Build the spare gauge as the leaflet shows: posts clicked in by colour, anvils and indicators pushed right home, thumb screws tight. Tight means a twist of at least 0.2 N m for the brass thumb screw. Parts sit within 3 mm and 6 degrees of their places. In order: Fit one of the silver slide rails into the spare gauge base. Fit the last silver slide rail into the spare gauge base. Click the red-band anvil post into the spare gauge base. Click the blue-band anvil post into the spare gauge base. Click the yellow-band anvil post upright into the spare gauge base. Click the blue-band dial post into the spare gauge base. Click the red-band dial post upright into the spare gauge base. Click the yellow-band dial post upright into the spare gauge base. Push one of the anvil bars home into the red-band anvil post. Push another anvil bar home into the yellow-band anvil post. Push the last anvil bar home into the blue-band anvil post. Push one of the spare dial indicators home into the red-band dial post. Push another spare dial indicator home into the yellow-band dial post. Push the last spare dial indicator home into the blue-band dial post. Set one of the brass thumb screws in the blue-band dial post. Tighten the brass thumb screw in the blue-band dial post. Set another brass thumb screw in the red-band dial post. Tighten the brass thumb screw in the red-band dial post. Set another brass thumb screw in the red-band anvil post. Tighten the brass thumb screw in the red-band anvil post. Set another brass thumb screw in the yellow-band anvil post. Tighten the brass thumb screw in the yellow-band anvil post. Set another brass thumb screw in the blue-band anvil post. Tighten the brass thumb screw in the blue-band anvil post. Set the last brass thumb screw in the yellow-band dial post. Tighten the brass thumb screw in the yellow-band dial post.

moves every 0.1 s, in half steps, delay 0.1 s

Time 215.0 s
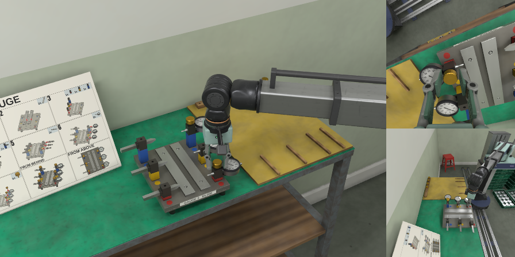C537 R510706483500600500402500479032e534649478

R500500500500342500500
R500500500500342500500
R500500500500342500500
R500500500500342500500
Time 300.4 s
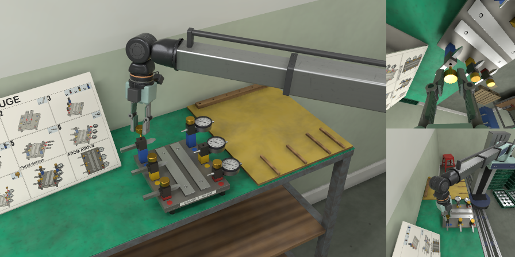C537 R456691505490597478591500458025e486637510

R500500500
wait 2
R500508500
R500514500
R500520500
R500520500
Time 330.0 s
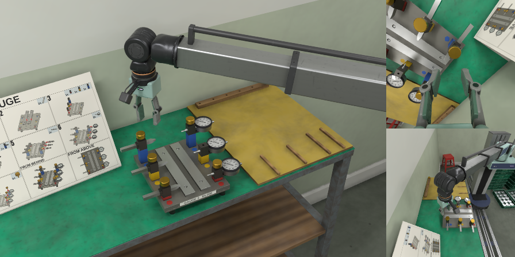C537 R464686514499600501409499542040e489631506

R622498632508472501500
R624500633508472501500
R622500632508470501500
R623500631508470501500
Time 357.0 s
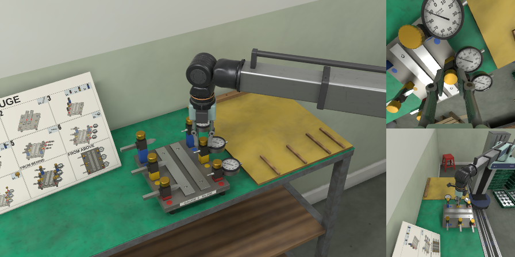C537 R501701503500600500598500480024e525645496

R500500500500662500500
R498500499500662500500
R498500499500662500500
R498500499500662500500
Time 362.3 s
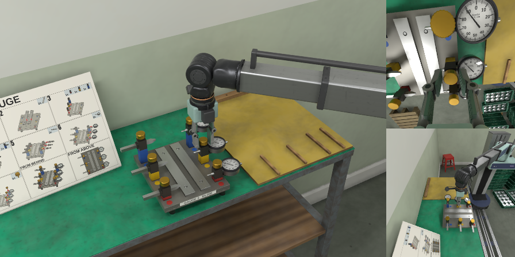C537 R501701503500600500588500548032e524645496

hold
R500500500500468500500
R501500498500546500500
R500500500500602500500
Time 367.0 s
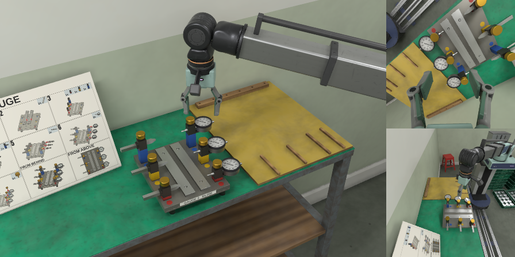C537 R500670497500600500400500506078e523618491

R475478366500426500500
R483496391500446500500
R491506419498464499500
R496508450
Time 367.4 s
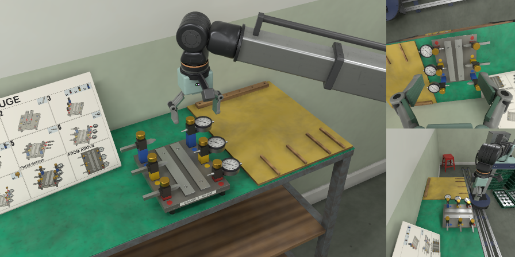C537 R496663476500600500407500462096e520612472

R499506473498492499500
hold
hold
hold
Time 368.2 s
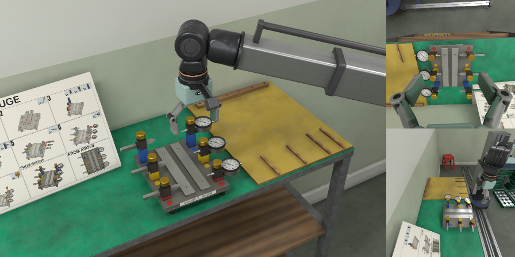C537 R495665470500600500411500455096e520613467

hold
hold
hold
hold
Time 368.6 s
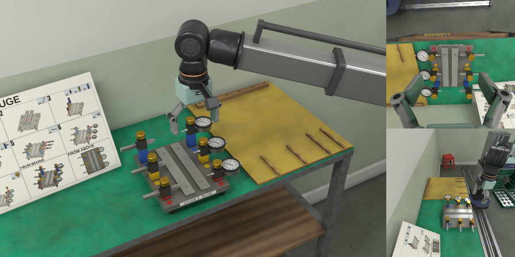C537 R495665470500600500411500455096e520613467

done
